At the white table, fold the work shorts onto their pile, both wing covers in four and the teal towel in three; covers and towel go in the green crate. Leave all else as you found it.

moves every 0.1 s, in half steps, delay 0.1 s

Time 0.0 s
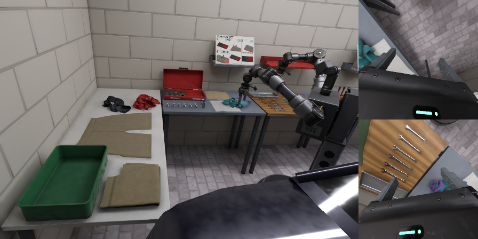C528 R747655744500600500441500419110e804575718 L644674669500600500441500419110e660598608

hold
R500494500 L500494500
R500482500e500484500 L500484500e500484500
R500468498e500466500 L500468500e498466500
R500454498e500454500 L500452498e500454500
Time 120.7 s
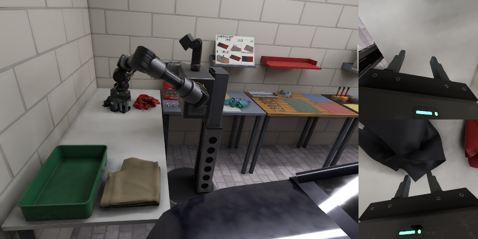C528 R392707660499600501582500557049e430607696 L417651542500600500406500533065e458562498

R506490504500466500500
R508490506500464500500
R508490506500464500500e506496512
R508490504500466498500e506506514
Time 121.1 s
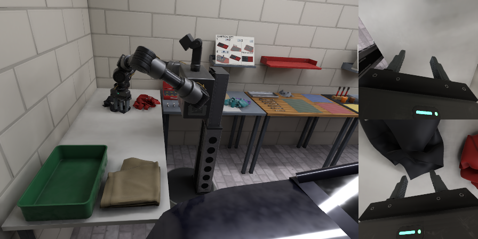C528 R393705661499600500565500576058e431604697 L417651542500600500406500533065e458562498

R506492504500470498500e504500508
R504494504500476500500e504496506
R504494504500482500500
R504496502500488500500
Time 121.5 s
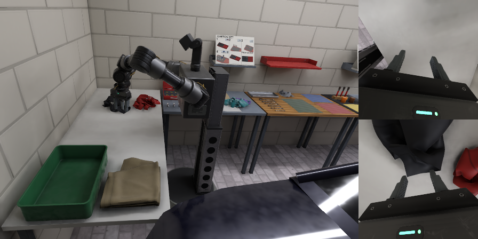C528 R394704662500600500548500588058e432603699 L417651542500600500406500533065e458562498

R502498500500494500500
R500500500
hold
hold
hold
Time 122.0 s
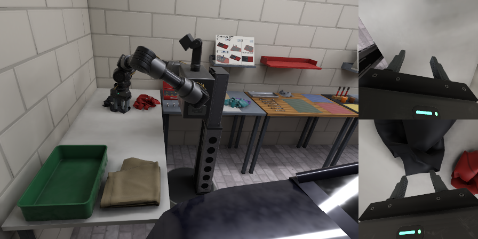C528 R394703662500600500544500590058e432603699 L417651542500600500406500533065e458562498

hold
R500504500
R500510500
R500516500
R502520502
R502524502
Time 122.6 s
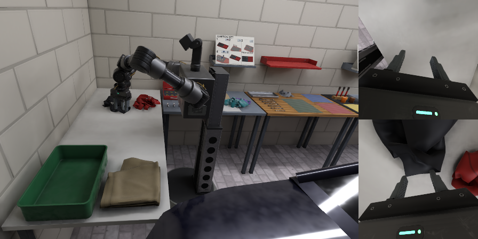C528 R394705662500600500544500590058e432604699 L417651542500600500406500533065e458562498

R500524502
R500524500
R502522500500498500500
R502516500
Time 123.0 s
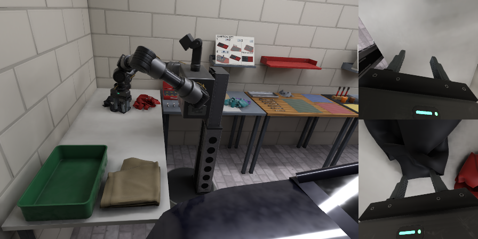C528 R394710662500600500544500590058e432608699 L417651542500600500406500533065e458562498

R500512500
hold
hold
hold
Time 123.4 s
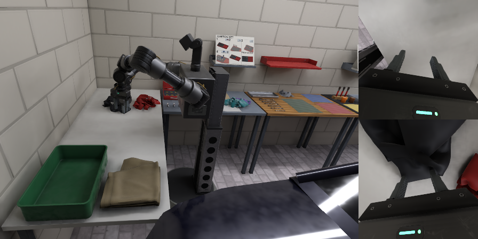C528 R395712662500600500543500590058e431609698 L417650542500600500406500533065e458562498

R500504500500500500497
R500504500500500500496
R500504500500500500508
R500504500500500500497
hold
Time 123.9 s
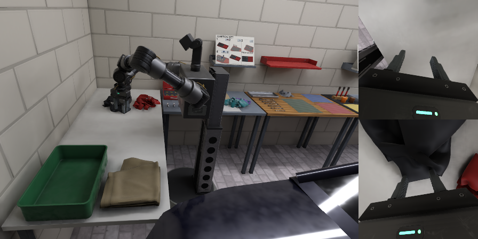C528 R395713662500600500543500590054e431609698 L417651542500600500406500533065e458562498

hold
R500504502500500500497
hold
R502504502500500500497
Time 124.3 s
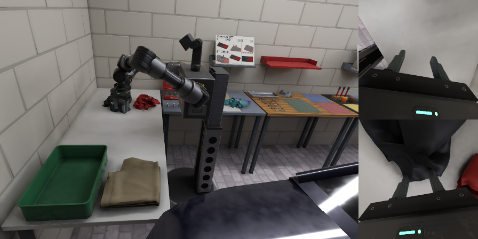C528 R394713662499600500543500590050e431609698 L417651542500600500406500533065e458562498

hold
R500504500500500498497
hold
R500504500500500500497
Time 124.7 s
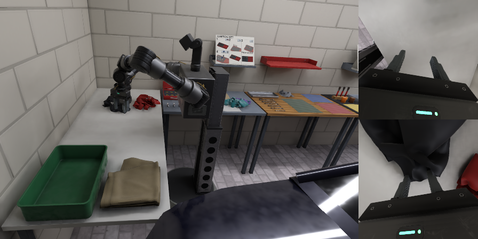C528 R395713662500600500543500590044e431609698 L417650542500600500406500533065e458562498

hold
R502504502500500500497
hold
R500504502500500500497
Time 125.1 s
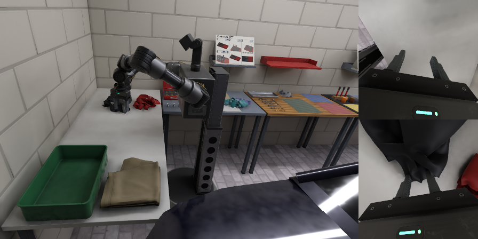C528 R395713662500600500543500590038e431609698 L417650542500600500406500533065e458562498

hold
R500504500500502500497
hold
R500504500500500500497
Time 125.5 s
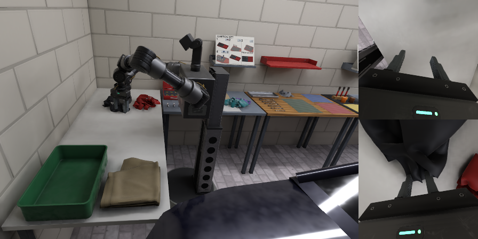C528 R395713662500600500543500590032e431609698 L417650542500600500406500533065e458562498

hold
R502504502500500500497
hold
R500504502500500500497
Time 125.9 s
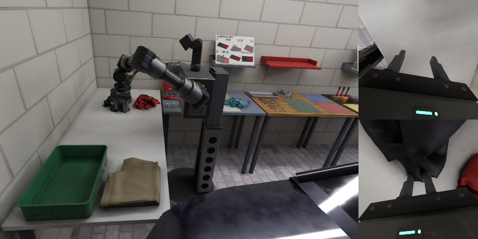C528 R395713662499600500544500590026e431609698 L417650542500600500406500533065e458562498

hold
R500504500500500498497
hold
R500504500500500500497
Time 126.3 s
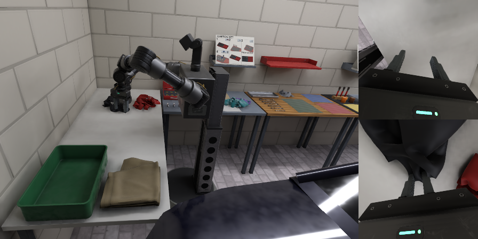C528 R395713662500600500544500590020e431609698 L417650542500600500406500533065e458562498

hold
R502504500500500500497
hold
R500504502500500500497
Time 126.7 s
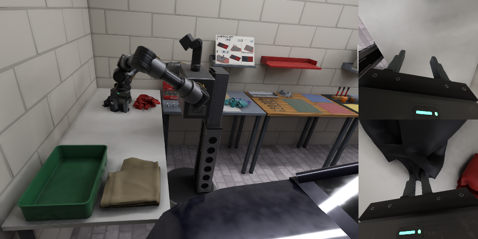C528 R395713662500600500544500590015e431609698 L417650542500600500406500533065e458562498

hold
hold
hold
R500504500500500500495
R500502500
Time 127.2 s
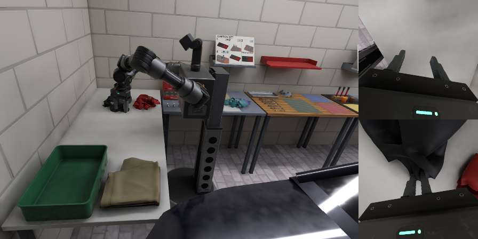C528 R395713662500600500543500590013e431609698 L417650542500600500406500533065e458562498

R502500502500500500497
hold
R500498500500500500497
R500496500
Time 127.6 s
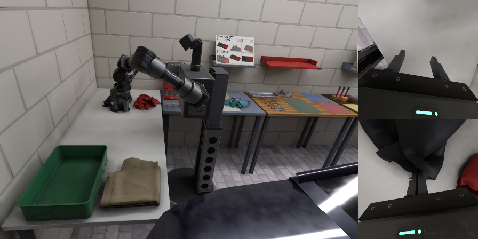C528 R395712663500600500543500590003e431609699 L417651542500600500406500533065e458562498

R500496500
R500494500500500500504
R498488502
R496480504
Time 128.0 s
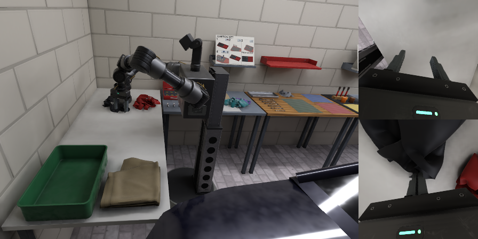C528 R395712663500600500543500590002e432609699 L417651542500600500406500533065e458562498

R492470506502498502500
R488458508502496502500
R486446510502496502500e506460502
R484436512502496504500e510454506
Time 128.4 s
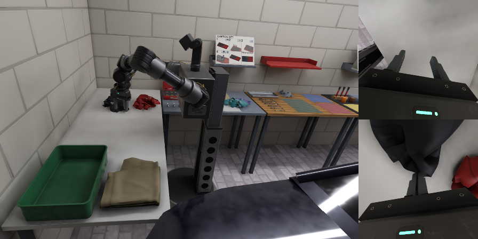C528 R393706664499600501542500591003e432605700 L417651542500600500406500533065e458562498

R484424512502496504500e512452506
R484414508502494506500e516444506
R484406504504490510500
R484398500506486516500
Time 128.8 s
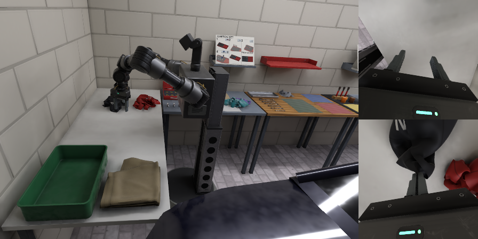C528 R389690666495600502539500592003e435594701 L417651542500600500406500533065e458562498

R484394500506486518500
R486394500506486518500
R486396498506484518500
R486396498506484518500
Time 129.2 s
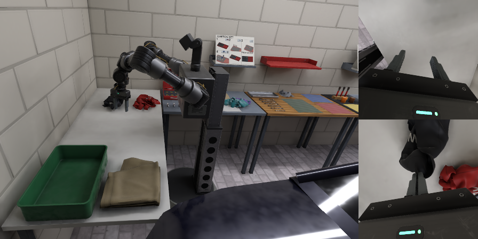C528 R386668666482598504529501596003e441582703 L417651542500600500406500533065e458562498

R488396498506484518500e534442502
R490394498506484518500
R494394494504484520500
R496394492504486520500
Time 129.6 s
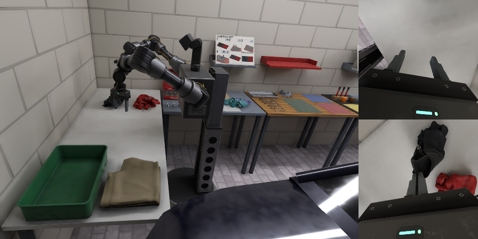C528 R383646666468595505518500598003e448570704 L417651542500600500406500533065e458562498

R500396482502486520500e540452502
R504398470500484520500e546440492
R510404458500484520500e544442488
R514408448500486518500
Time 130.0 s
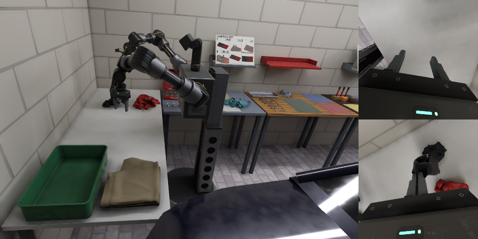C528 R383624662454589502507501600003e456559705 L417651542500600500406500533065e458562498

R516412442500486518500
R518416438500486518500
R520420434500488516500
R520420432498488516500
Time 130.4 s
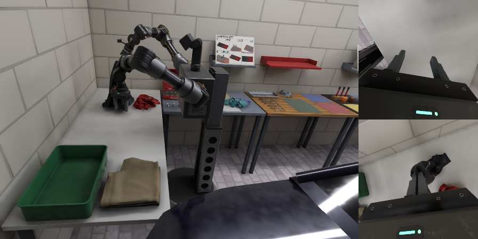C528 R387605650443582497496501600003e463550701 L417651542500600500406500533065e458562498

R522420430498486516500e528462470
R522420430500486518500
R522422432500488518500
R522420430500488518500
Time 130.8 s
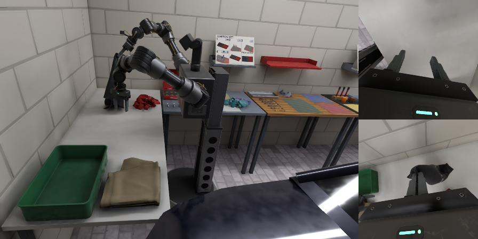C528 R392588636434574490487501599003e469542695 L417651542500600500406500533065e458562498

R522418432498488518500
R522418436498490518500
R524416438496490518500e532468464
R526416436496492516500e530470460
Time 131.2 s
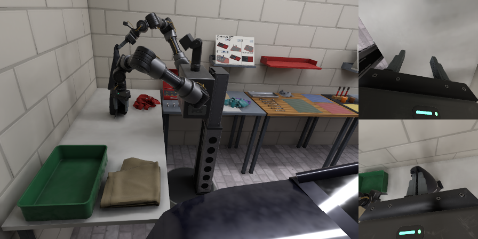C528 R396570622426565484479500598003e474536687 L417651542500600500406500533065e458562498

R524420438496494516500e520478460
R522428440496494516500
R520438448496494514500
R518446454496496512500
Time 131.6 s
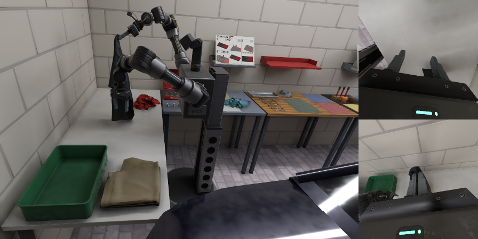C528 R402554608420556478474500597002e479530679 L417651542500600500406500533065e458562498

R516454462498496512500
R514462468498496510500
R512472476498498506500
R508480484498498504500
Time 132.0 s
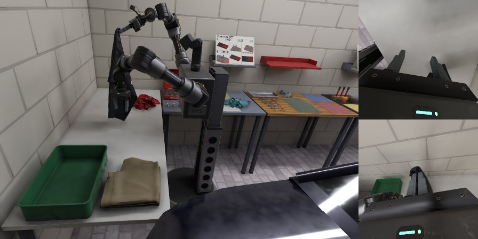C528 R406544600416549475471500596002e483527673 L417651542500600500406500533065e458562498

R504490492
R500496498500500502500
hold
hold
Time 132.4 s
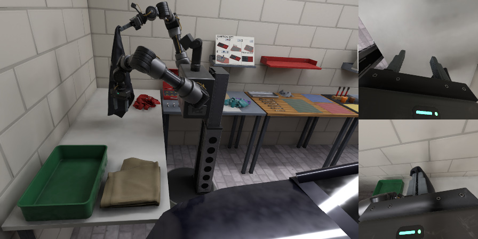C528 R407541598416547474470500595002e484527671 L417651542500600500406500533065e458562498

hold
hold
hold
hold
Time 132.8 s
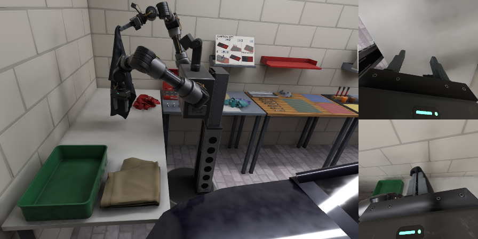C528 R407541597415547474470500596002e484527671 L417651542500600500406500533065e458562498

hold
hold
hold
hold
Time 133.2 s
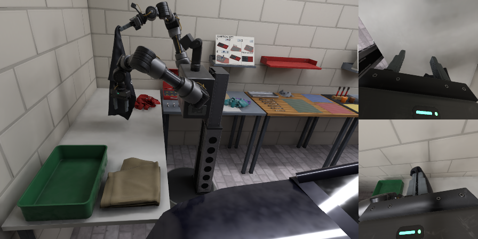C528 R407541598415547474470500596002e484527671 L417651542500600500406500533065e458562498

hold
hold
hold
hold
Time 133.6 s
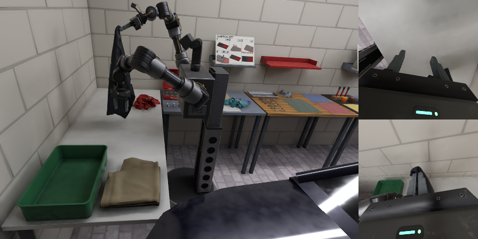C528 R407541598415547474470500596002e484527671 L417651542500600500406500533065e458562498

hold
hold
hold
hold
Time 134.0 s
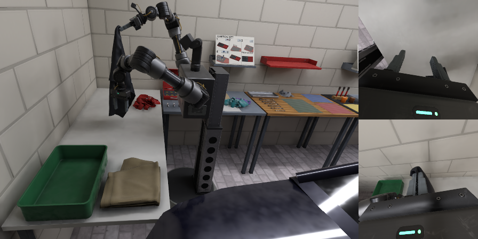C528 R407541598415547474470500596002e484527671 L417651542500600500406500533065e458562498

hold
hold
hold
hold
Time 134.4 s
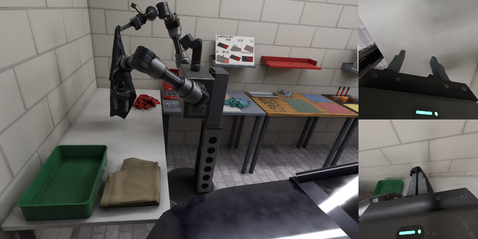C528 R407541598415547474470500596002e484527671 L417651542500600500406500533065e458562498

hold
hold
hold
hold
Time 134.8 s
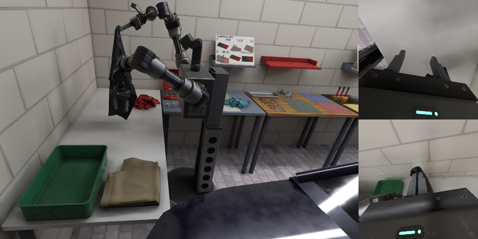C528 R407541598415547474470500596002e484527671 L417651542500600500406500533065e458562498

hold
hold
hold
hold
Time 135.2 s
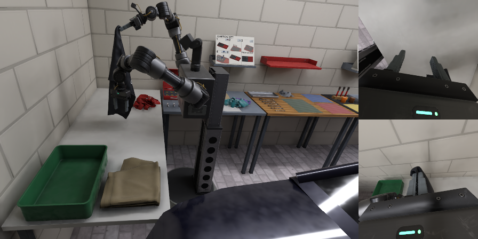C528 R407541598415547474470500596002e484527671 L417651542500600500406500533065e458562498

hold
hold
hold
hold
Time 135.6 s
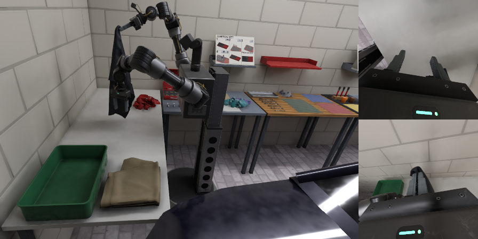C528 R407541598415547474470500596002e484527671 L417651542500600500406500533065e458562498

hold
hold
hold
hold
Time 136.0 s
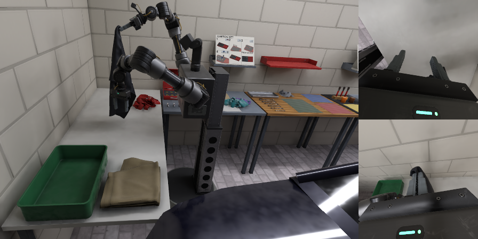C528 R407541598415547474470500596002e484527671 L417651542500600500406500533065e458562498

hold
hold
hold
hold
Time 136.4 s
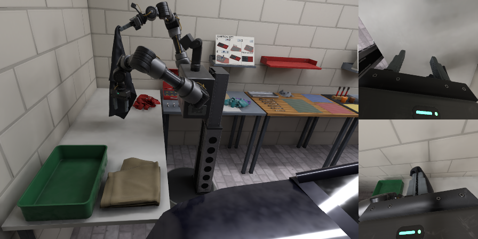C528 R407541598415547474470500596002e484527671 L417651542500600500406500533065e458562498

hold
hold
hold
hold
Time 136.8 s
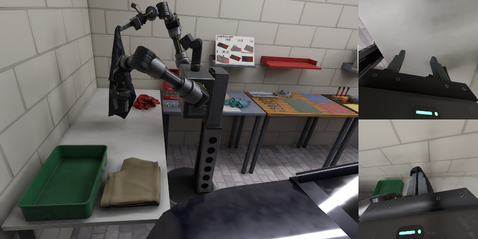C528 R407541598415547474470500596002e484527671 L417651542500600500406500533065e458562498

hold
hold
hold
hold
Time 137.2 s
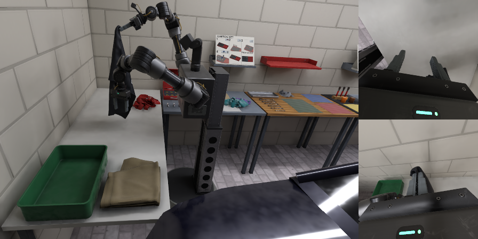C528 R407541598415547474470500596002e484527671 L417651542500600500406500533065e458562498

hold
hold
hold
hold
hold
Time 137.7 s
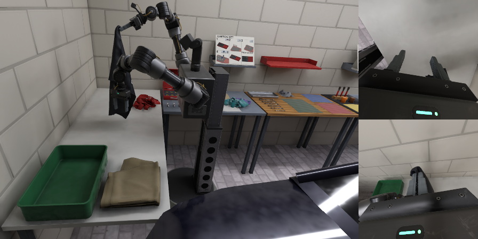C528 R407541598415547474470500596002e484527671 L417651542500600500406500533065e458562498

hold
hold
hold
hold
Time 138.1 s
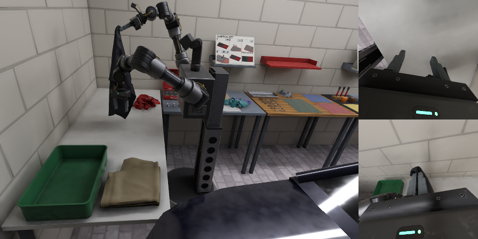C528 R407541598415547474470500596002e484527671 L417651542500600500406500533065e458562498

hold
hold
hold
hold
